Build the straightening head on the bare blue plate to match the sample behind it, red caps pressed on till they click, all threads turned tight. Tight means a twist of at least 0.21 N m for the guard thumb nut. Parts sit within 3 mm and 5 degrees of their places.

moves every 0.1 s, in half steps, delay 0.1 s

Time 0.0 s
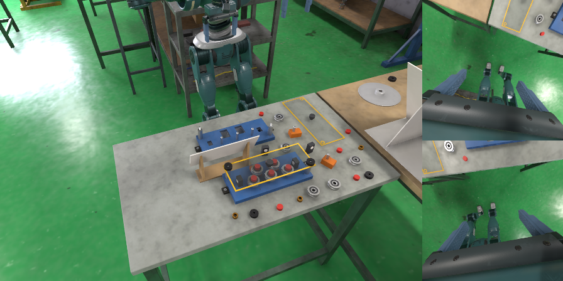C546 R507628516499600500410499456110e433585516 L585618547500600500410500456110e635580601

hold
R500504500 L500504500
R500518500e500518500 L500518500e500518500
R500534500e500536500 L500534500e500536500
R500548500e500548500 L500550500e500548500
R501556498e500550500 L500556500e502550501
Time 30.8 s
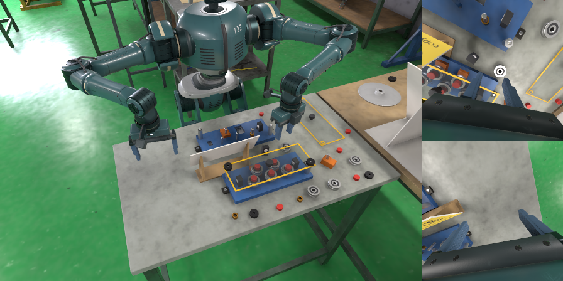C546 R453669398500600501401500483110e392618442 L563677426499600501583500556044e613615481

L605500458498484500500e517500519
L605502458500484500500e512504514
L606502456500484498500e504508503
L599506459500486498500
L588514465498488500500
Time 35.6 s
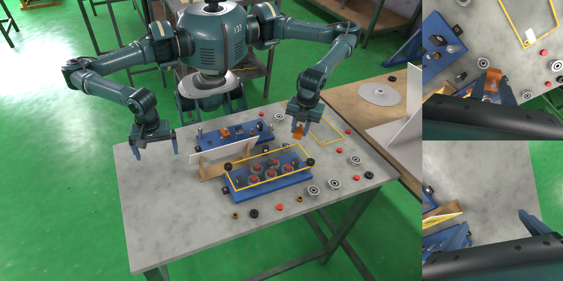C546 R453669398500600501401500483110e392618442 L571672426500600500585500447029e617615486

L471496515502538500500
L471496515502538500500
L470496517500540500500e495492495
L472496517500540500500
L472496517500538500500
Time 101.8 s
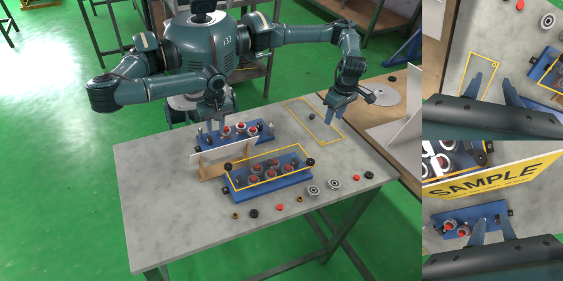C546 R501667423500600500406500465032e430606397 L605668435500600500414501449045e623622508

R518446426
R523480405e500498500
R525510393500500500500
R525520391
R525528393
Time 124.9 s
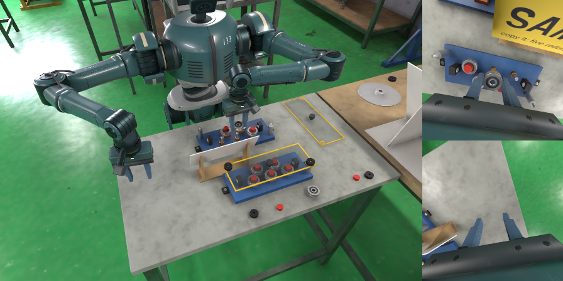C546 R443670376500600500402500482045e382616419 L520679439501600500406501466038e595624452

L500510500
hold
hold
L502500500
hold
L500500500
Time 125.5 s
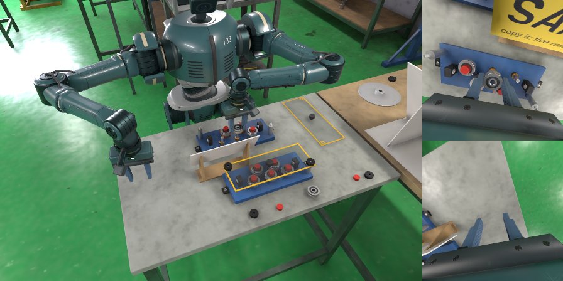C546 R443670376500600500402500482045e382616420 L520681439500600500406500466038e595625452

hold
hold
L500502500
L500508500
L500514500
L500516500
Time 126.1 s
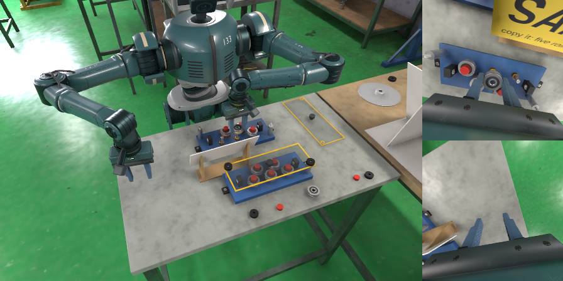C546 R443670376500600500402500482045e382616420 L520681439500600500406500466038e595626452

L500518500
L500520500
L500526500
L500530500
L500524500
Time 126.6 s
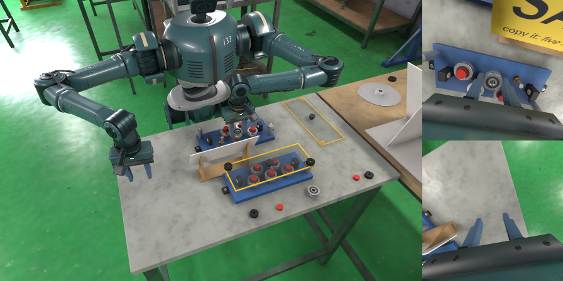C546 R443670376500600500402500482045e382616420 L520688439500600500406500466038e595630452

L500514500
hold
hold
L500504500500500500510
L500504500500500500509
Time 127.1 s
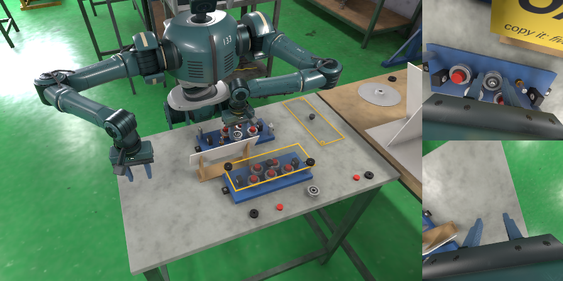C546 R443670376500600500402500482045e382616420 L520690439500600500406500466038e595630452

hold
hold
L500494500
L500472500
L500442500500500500507
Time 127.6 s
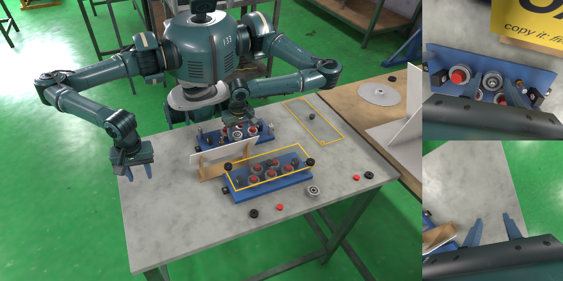C546 R443670376500600500402500482045e382616420 L520690439500600500406500466047e595631452

L500414500
L503398496
L513396486
L528404473
L548428452
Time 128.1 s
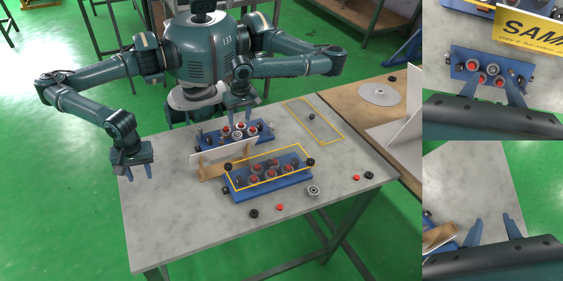C546 R443670376500600500402500482045e382616420 L522666438500600500406500467054e595619453

L566456435
L575482427e531496530
L578496423
L578504422
L580506422
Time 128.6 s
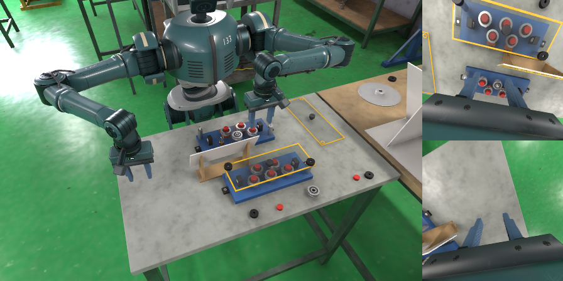C546 R443669376500600500402500482045e382616420 L539658420500600500406500467054e602615460

L578506422
L580506422
L578506422
L578506422500500498500
L578508422
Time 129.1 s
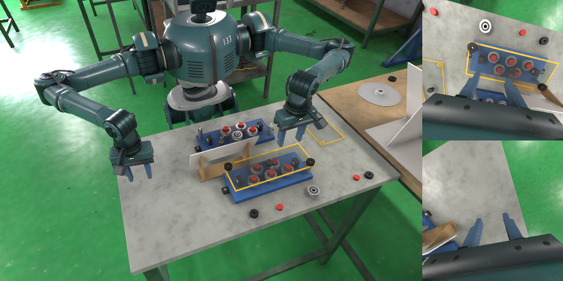C546 R443670376500600500402500482045e382616420 L560659400500600500406500467054e603618461

L576514423
L571530428
L561552437
L543580455
L523598476
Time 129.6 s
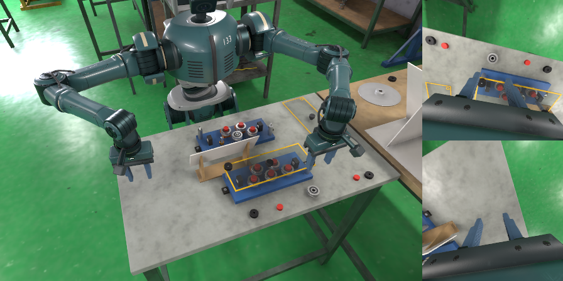C546 R443670376500600500402500482045e382616420 L578667382500600501406500467054e597620455

L508602489
L501592496
L498560500
L498530500
L498510500
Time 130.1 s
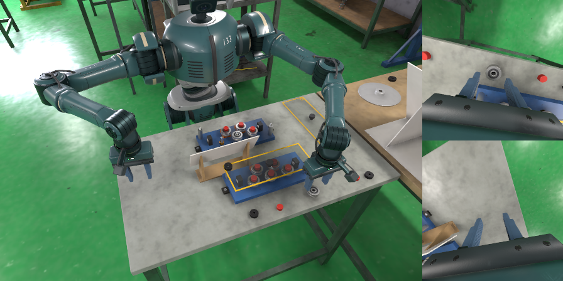C546 R443670376500600500402500482045e382616420 L580688379500600500406500466054e596631453

hold
L500502500
hold
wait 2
L498516500
L498532498
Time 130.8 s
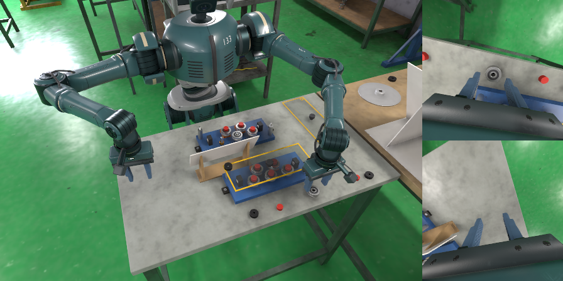C546 R443670376500600500402500482045e382616419 L579689379500600500406500466054e596631453

L500540498
L500536498500500500479
L500524500
L500510500
hold
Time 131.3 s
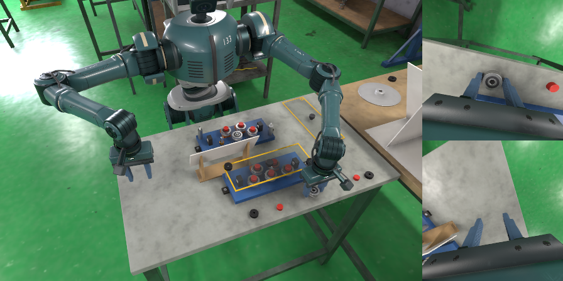C546 R443670376500600500402500482045e382616420 L579697379500600500406500466041e594635453

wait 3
L500500500500500500490
L500496500
L500474500
L500444500
L500414498
L498398500
